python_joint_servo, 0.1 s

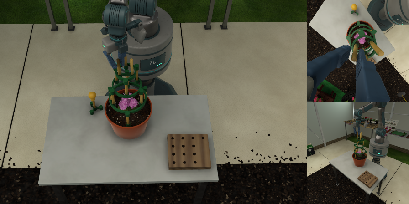R joints 35 6 104 0 70 -43, 398 -262 502, 0 0 -100, -13 99 0, 19. Torso joints 133. Base. Camera 1368 -579 1657, -52 25 -82, 41 91 2
arm.servo_j([0.619, 0.112, 1.808, -0.001, 1.223, -0.750])
arm.gripper.move(0.019)
torso.move(0.133)
base.move(0.000, 0.000, 0.000)

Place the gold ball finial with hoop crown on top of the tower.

arm.servo_j([0.619, 0.093, 1.756, -0.001, 1.294, -0.751])
